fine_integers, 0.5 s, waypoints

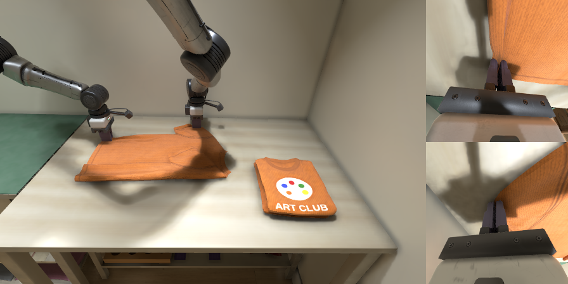R 482 -142 795, 0 1 -100, -85 -53 -1, 3. L 210 110 795, 1 0 -100, -85 -53 -1, 5. Base. Camera -249 -606 1308, 73 38 -57, 48 -88 3
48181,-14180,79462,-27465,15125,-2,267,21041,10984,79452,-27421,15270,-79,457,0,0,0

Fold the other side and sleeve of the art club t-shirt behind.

47641,-14388,80656,-27260,15164,-289,0,20740,10880,79588,-27314,15213,-90,420,2,6,3
